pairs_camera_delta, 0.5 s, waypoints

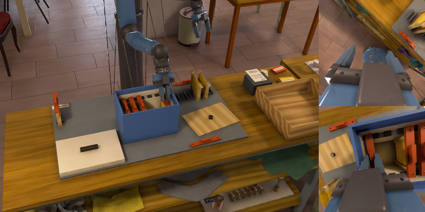R 29 -37 1626, 11 95 29, -95 18 -24, 19. L 260 -434 2036, 27 88 40, -68 46 -57, 94. Base. Camera 1200, 2 -76 -65

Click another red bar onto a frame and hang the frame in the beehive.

R: position x=+1 y=-21 z=-18 rotation rx=-0.1 ry=+0.0 rz=+0.0 | L: position x=+0 y=+0 z=+0
